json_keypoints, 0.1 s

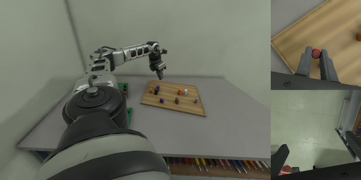R 352 -196 374, 0 0 -100, 0 100 0, 110. L 425 640 96, 41 5 -91, 11 -99 -1, 17. Base. Head 72 33. Camera 67 85 407, 26 79 -55, 95 -31 0
{"right": {"points": [352.5, -196.3, 494.2, 352.5, -261.2, 374.2, 352.4, -131.2, 374.3]}, "left": {"points": [376.0, 633.5, 205.3, 427.0, 621.6, 95.7, 422.8, 658.0, 95.9]}, "base": [0.0, 0.0, 0.000], "head": [1.256, 0.582]}

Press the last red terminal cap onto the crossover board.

{"right": {"points": [352.6, -196.2, 494.2, 352.6, -261.1, 374.1, 352.6, -131.1, 374.2]}, "left": {"points": [318.6, 661.5, 204.3, 368.3, 656.5, 94.8, 366.4, 676.4, 94.8]}}
